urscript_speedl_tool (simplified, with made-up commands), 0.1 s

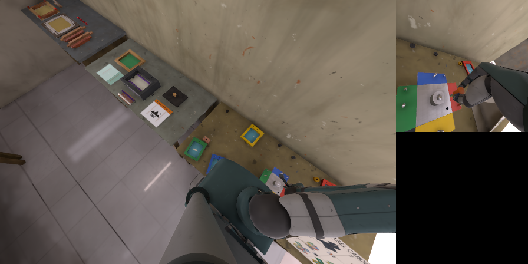R 544 865 -20, 0 100 1, 99 0 12, 4, tips 15 33 124, 16 59 125, 7 45 63. Base. Camera 1892, 0 93 36, 100 0 0

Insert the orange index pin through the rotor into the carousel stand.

speedl(in_tool([-0.085, 0.007, 0.149, 0.01, -0.01, 0.22]), a=5)
rq_move(255)
set_thumb([0.000, 0.000, 0.000])
set_index([0.000, 0.000, 0.000])
set_middle([0.000, 0.000, 0.000])
set_base([0.000, 0.000, 0.00])
